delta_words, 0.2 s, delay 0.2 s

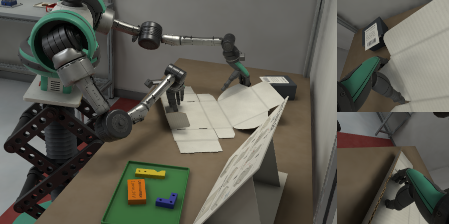R 53 731 1517, 18 98 4, -16 -1 99, 63, tips 13 11 124, 21 88 124, 4 89 125, -12 90 121, -28 92 108. L 318 703 1664, -25 96 -9, -90 -26 -34, 96, tips 15 13 123, 21 -101 125, 4 -106 125, -12 -107 122, -28 -103 103. Base. Camera 748, 2 44 90, 100 -4 0

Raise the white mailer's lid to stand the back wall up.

R right 2 down 17 near 4 tipnear 2 open 6t502494500i501501501m500500500r500500500l500500500 L left 37 up 43 near 8 tipleft 1t500499501i500510502r500500499l500498500
